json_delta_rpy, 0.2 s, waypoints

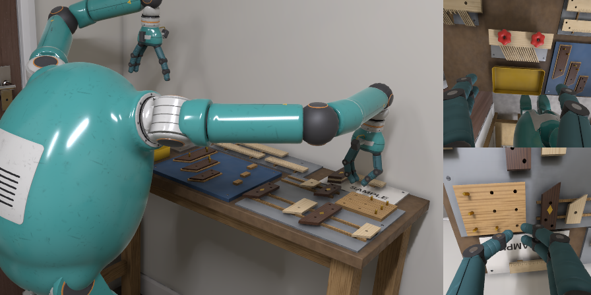R 528 -515 54, -2 7 -100, 2 100 7, 12, tips 0 -15 146, 12 14 146, -12 14 147. L 439 198 237, 0 0 -100, 0 -100 0, 126, tips 0 75 145, 12 -74 147, -12 -74 147. Base. Camera -848 -1065 640, 75 56 -34, 61 -79 5

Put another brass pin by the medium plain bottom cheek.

{"right": {"position": {"x": 7.7, "y": -34.6, "z": -5.9}, "rotation": {"roll": -0.1, "pitch": 0.0, "yaw": 0.0}, "thumb": {"thumb_x": 0.0, "thumb_y": -0.5, "thumb_z": 0.3}, "index": {"index_x": 0.0, "index_y": 0.5, "index_z": -0.2}, "middle": {"middle_x": 0.0, "middle_y": -0.4, "middle_z": -0.8}}, "left": {"position": {"x": 0.0, "y": -0.2, "z": -0.1}}, "base": {"forward": 0.0, "left": -0.1, "turn_left": 0.0}}
